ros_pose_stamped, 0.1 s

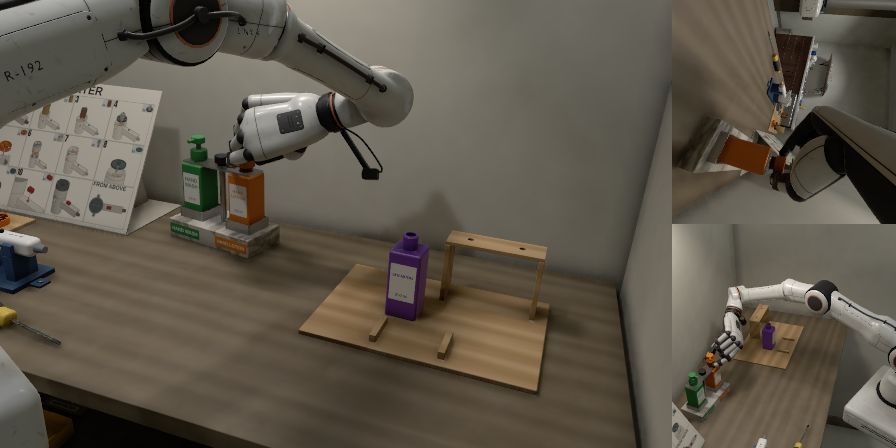R 707 305 997, 19 85 -50, -97 23 2, 17, tips 20 39 177, 21 91 179, 10 63 90, -14 60 80, -31 59 73. Base. Camera 61 -552 1306, 67 65 -37, 71 -71 4
pose: {position: {x: 0.7070, y: 0.3049, z: 0.9967}, orientation: {x: -0.534, y: 0.682, z: 0.317, w: 0.386}}
gripper: {position: 0.0170}
thumb: {thumb_x: 0.0203, thumb_y: 0.0391, thumb_z: 0.1767}
index: {index_x: 0.0215, index_y: 0.0914, index_z: 0.1785}
middle: {middle_x: 0.0097, middle_y: 0.0634, middle_z: 0.0899}
ring: {ring_x: -0.0142, ring_y: 0.0601, ring_z: 0.0800}
little: {little_x: -0.0311, little_y: 0.0592, little_z: 0.0726}
base: {forward: 0.0000, left: 0.0000, turn_left: 0.000}

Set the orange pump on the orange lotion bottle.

pose: {position: {x: 0.7047, y: 0.2927, z: 1.0044}, orientation: {x: -0.534, y: 0.682, z: 0.317, w: 0.386}}
gripper: {position: 0.0258}
thumb: {thumb_x: 0.0213, thumb_y: 0.0321, thumb_z: 0.1767}
index: {index_x: 0.0215, index_y: 0.1004, index_z: 0.1785}
middle: {middle_x: 0.0097, middle_y: 0.0634, middle_z: 0.0929}
ring: {ring_x: -0.0142, ring_y: 0.0591, ring_z: 0.0820}
little: {little_x: -0.0301, little_y: 0.0573, little_z: 0.0756}
base: {forward: -0.0001, left: 0.0002, turn_left: 0.000}
